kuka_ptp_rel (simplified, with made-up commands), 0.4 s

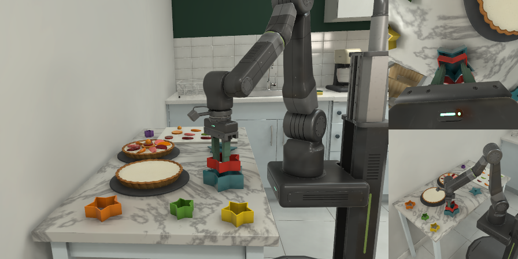R joints -46 22 103 0 56 12, 373 229 82, 0 0 -100, 55 -83 0, 38. Torso joints 403. Base. Camera 401 1104 381, 5 -97 -23, -100 -5 -4

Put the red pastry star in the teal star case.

PTP_REL {A1 0.00, A2 0.26, A3 0.07, A4 0.00, A5 -0.32, A6 0.00}
GRIP(41.1)
